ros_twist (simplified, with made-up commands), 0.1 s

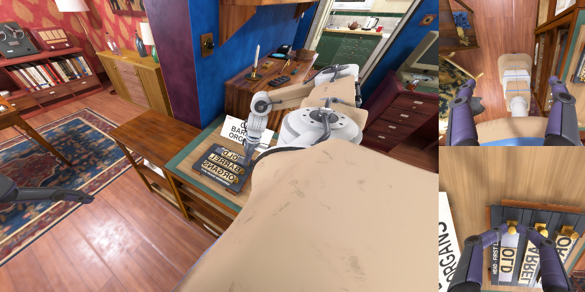R 179 -522 53, 1 0 -100, -5 100 0, 10, tips 0 -13 145, 0 13 145. L 346 30 339, 0 0 -100, 0 -100 0, 126, tips 0 75 146, 0 -74 147. Base. Head -58 45. Camera 60 -73 610, 37 -60 -71, -85 -53 0

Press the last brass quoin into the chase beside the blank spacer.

right_twist: {linear: {x: -0.001, y: 0.003, z: -0.031}, angular: {x: 0.00, y: 0.00, z: 0.00}}
right_gripper: {position: 0.000}
right_thumb: {thumb_x: 0.000, thumb_y: 0.043, thumb_z: -0.041}
right_index: {index_x: 0.000, index_y: -0.055, index_z: -0.062}
left_twist: {linear: {x: -0.001, y: 0.004, z: 0.001}, angular: {x: 0.00, y: 0.00, z: 0.00}}
left_gripper: {position: 0.126}
left_thumb: {thumb_x: 0.000, thumb_y: 0.000, thumb_z: 0.000}
left_index: {index_x: 0.000, index_y: 0.000, index_z: 0.000}
cmd_vel: {linear: {x: 0.000, y: 0.000}, angular: {z: 0.00}}
head: {pan: 0.00, tilt: 0.00}
